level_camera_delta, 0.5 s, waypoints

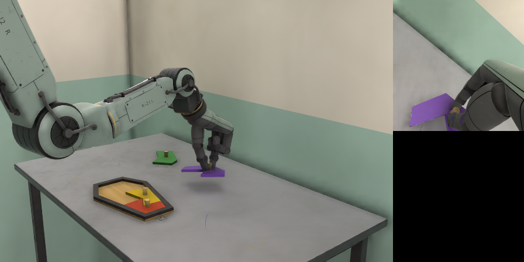R 35 410 1147, 1 100 0, 76 -1 65, 1, tips 19 40 148, 22 67 151, 8 53 76, -13 50 68. Camera 483, 0 27 96, 100 0 0

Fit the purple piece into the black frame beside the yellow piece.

R380500500500468502499t501510497i502490497m500500500r500502499
